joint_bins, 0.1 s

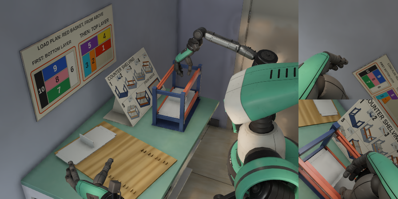R joints 74 118 -56 92 110 -79 -19, 297 -626 1071, -21 1 -98, 98 -5 -21, 20, tips 15 30 124, 21 65 125, 4 67 125, -12 66 121, -28 68 109. L joints 39 24 9 109 76 -64 66, 572 186 1191, 17 -98 5, -98 -17 6, 96, tips 15 12 123, 21 -106 124, 4 -106 125, -13 -107 122, -28 -104 102. Torso joints 229. Base. Camera 314 899 1886, 9 -84 -54, -99 -10 -2

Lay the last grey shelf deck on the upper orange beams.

130 124 129 135 127 136 127 59 128 128 128 128 128 128 128 127 128 128 128 128 128 128 128 128 128 128 128 128 128 128 255 128 128 128 128 128 128 128 128 128 128 128 128 128 128 128 128 128 128 128
